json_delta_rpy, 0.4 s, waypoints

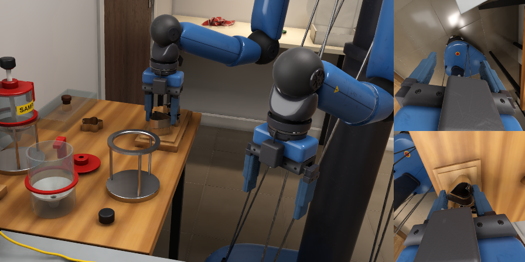R 404 -149 74, 0 0 -100, 86 -51 0, 55. L 339 296 110, 0 0 -100, 42 -91 0, 94. Base. Camera 715 796 507, -36 -83 -42, -93 37 8

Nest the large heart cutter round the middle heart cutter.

{"right": {"position": {"x": 0.0, "y": -0.2, "z": -8.0}, "rotation": {"roll": -0.1, "pitch": 0.1, "yaw": 0.0}, "grip": 0.52}, "left": {"position": {"x": 0.1, "y": 0.1, "z": 0.0}}, "base": {"forward": 0.1, "left": 0.1, "turn_left": 0.0}}
